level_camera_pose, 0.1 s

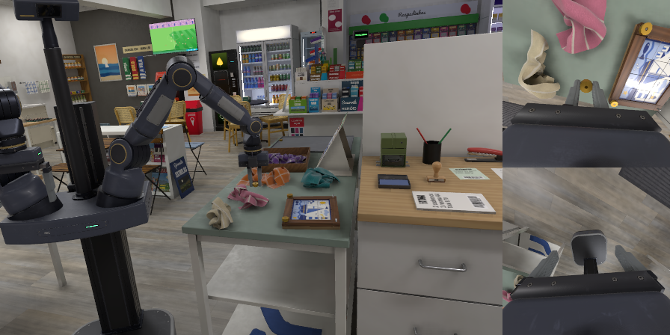R -562 269 775, 0 100 0, -98 0 -21, 110. L -17 441 1269, 0 100 0, 100 0 -9, 22. Base. Camera 576, -2 28 96, 100 8 0
R360567444500600500402500479110 L496610567500600500600500491022 B500500500

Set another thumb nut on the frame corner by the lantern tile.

R360567443500600500402500479110 L496610567500600500600500491016 B552508534
